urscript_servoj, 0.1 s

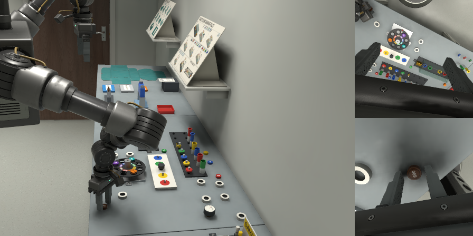R joints 72 29 -122 122 -61 -34 49, 321 -215 19, 0 0 -100, -77 -63 0, 38. L joints 138 12 -85 125 -69 45 -146, 313 52 503, 0 0 -100, 0 100 0, 110. Torso joints 886. Base. Camera 88 -1243 808, 40 83 -39, 91 -41 7
servoj([1.2624, 0.5113, -2.1257, 2.1220, -1.0708, -0.5888, 0.8496]) # right
rq_move(168) # right
servoj([2.4035, 0.2079, -1.4889, 2.1838, -1.2109, 0.7910, -2.5488]) # left
rq_move(0) # left
set_torso([0.886])
set_base([0.000, 0.000, 0.0000])

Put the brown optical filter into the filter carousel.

servoj([1.2591, 0.5135, -2.1252, 2.1181, -1.0669, -0.5910, 0.8424]) # right
set_base([0.000, 0.000, 0.0001])
